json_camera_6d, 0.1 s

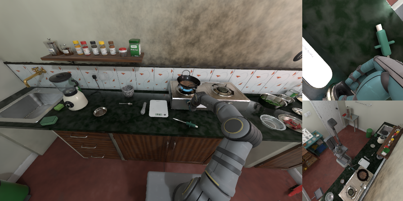R 330 39 839, 5 -22 97, 1 98 22, 19, tips 12 20 104, 17 51 105, 4 51 105. Base. Head 3 41. Camera 697, 0 -75 -66
{"arm": {"position": [0.330, 0.039, 0.839], "rotation": [0.999, -0.003, -0.048, 0.013, 0.975, 0.220], "gripper": 0.019, "thumb": [0.012, 0.020, 0.104], "index": [0.017, 0.051, 0.105], "middle": [0.004, 0.051, 0.105]}, "base": [0.000, 0.000, 0.000], "head": [0.050, 0.721]}

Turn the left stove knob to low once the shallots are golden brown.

{"arm": {"position": [0.330, 0.039, 0.842], "rotation": [0.999, -0.003, -0.046, 0.013, 0.976, 0.216], "gripper": 0.016, "thumb": [0.012, 0.017, 0.105], "index": [0.017, 0.046, 0.105], "middle": [0.004, 0.046, 0.105]}, "base": [0.000, 0.000, 0.000], "head": [0.052, 0.721]}
